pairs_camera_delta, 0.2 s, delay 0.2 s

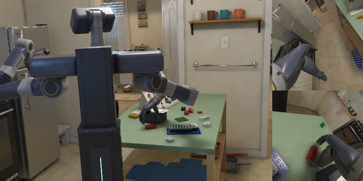R 85 183 1941, 4 98 20, -96 10 -28, 77, tips 15 1 125, 24 93 126, 6 93 125, -10 40 66, -21 39 60. L -539 -48 1786, 5 98 20, 2 20 -98, 96, tips 15 12 123, 21 -106 124, 4 -106 125, -13 -107 122, -28 -104 102. Base. Camera 1426, -5 -98 -20

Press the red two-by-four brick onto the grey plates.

R: position x=+0 y=+20 z=+4 rotation rx=+0.0 ry=-0.3 rz=-0.1 grip=-18 thumb thumb_x=+1 thumb_y=+18 thumb_z=+0 index index_x=-1 index_y=-9 index_z=+0 middle middle_x=+0 middle_y=-10 middle_z=-1 ring ring_x=+0 ring_y=+0 ring_z=-2 little little_x=+0 little_y=+0 little_z=-2 | L: position x=+0 y=+0 z=+0 | base forward=+0 left=+0 turn_left=+0.0
